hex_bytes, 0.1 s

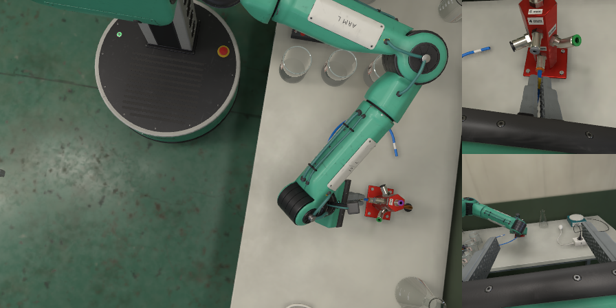R -384 714 -12, 97 7 -24, -24 -9 -97, 110. L 308 1101 5, 78 63 5, -15 26 -95, 5. Camera 1169, 0 99 10, 100 0 0

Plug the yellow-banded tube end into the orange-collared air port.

8018027F88008008000008157FA819800800800FF7
